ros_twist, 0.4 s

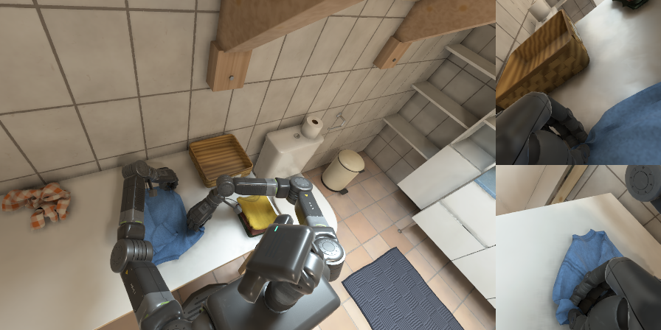R 392 0 14, -2 8 -100, -27 96 9, 1, tips 15 43 121, 21 58 124, 4 59 124, -12 57 122, -28 59 109. L 612 49 14, 0 -8 -100, -10 99 -8, 1, tips 16 -42 122, 20 -58 125, 4 -58 124, -12 -54 122, -28 -56 109. Base. Camera 30 235 994, 45 -47 -76, -48 -84 23

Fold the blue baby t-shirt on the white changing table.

right_twist: {linear: {x: 0.000, y: 0.002, z: 0.007}, angular: {x: 0.00, y: 0.00, z: 0.00}}
right_gripper: {position: 0.000}
right_thumb: {thumb_x: 0.002, thumb_y: 0.005, thumb_z: 0.001}
right_index: {index_x: -0.002, index_y: -0.008, index_z: 0.001}
right_middle: {middle_x: 0.000, middle_y: -0.004, middle_z: 0.000}
right_ring: {ring_x: 0.000, ring_y: -0.006, ring_z: 0.000}
right_little: {little_x: 0.000, little_y: -0.009, little_z: 0.000}
left_twist: {linear: {x: 0.000, y: -0.001, z: 0.004}, angular: {x: -0.03, y: -0.02, z: 0.00}}
left_gripper: {position: 0.000}
left_thumb: {thumb_x: 0.000, thumb_y: -0.003, thumb_z: -0.001}
left_index: {index_x: 0.001, index_y: 0.003, index_z: -0.001}
left_middle: {middle_x: 0.000, middle_y: 0.004, middle_z: -0.001}
left_ring: {ring_x: 0.000, ring_y: 0.004, ring_z: 0.000}
left_little: {little_x: -0.001, little_y: 0.003, little_z: 0.000}
cmd_vel: {linear: {x: 0.000, y: 0.000}, angular: {z: 0.000}}
